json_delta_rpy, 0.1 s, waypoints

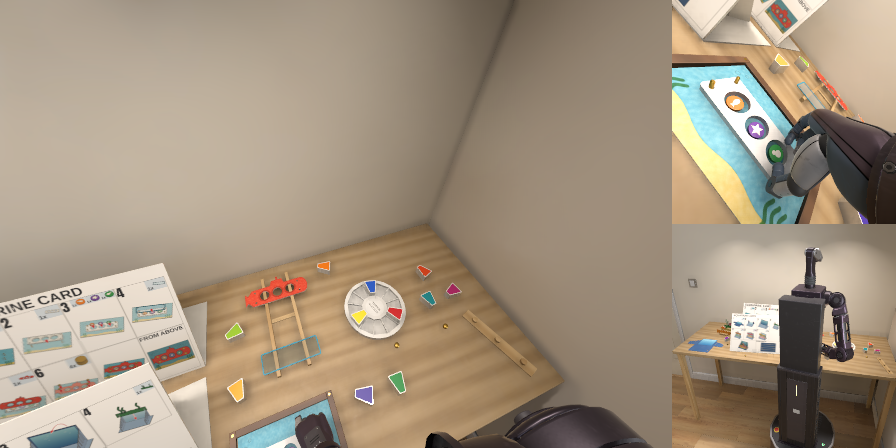R 176 29 8, 0 0 -100, 92 39 0, 17, tips 14 18 90, 14 59 91, 5 37 57, -8 35 51, -18 34 45. Base. Camera 128 -18 724, 69 -14 -71, -21 -98 0

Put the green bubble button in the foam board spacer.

{"arm": {"position": {"x": 0.5, "y": -0.1, "z": 8.3}, "rotation": {"roll": 0.0, "pitch": 0.2, "yaw": -0.4}, "grip": 0.13, "thumb": {"thumb_x": 0.0, "thumb_y": 4.6, "thumb_z": -0.9}, "index": {"index_x": 0.0, "index_y": -3.0, "index_z": -0.5}, "middle": {"middle_x": 0.0, "middle_y": -0.2, "middle_z": 1.6}, "ring": {"ring_x": 0.1, "ring_y": -0.6, "ring_z": 1.8}, "little": {"little_x": 0.6, "little_y": -0.7, "little_z": 1.6}}, "base": {"forward": -0.1, "left": -0.1, "turn_left": 0.0}}
